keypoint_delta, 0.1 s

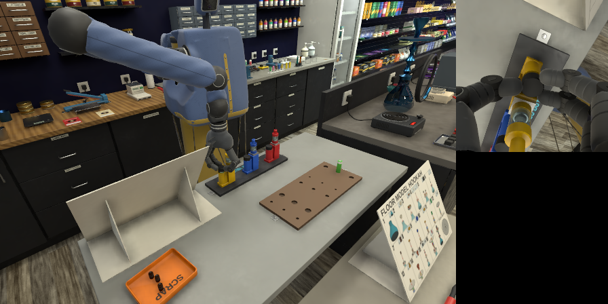R -55 548 862, -1 100 1, -85 -1 53, 20, tips 0 -23 158, 15 18 160, -15 19 160. Base. Camera 640, -3 48 88, 100 5 0

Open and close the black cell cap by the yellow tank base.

R499506500488500508515501491t500504499i500496498m500494497 B500500500
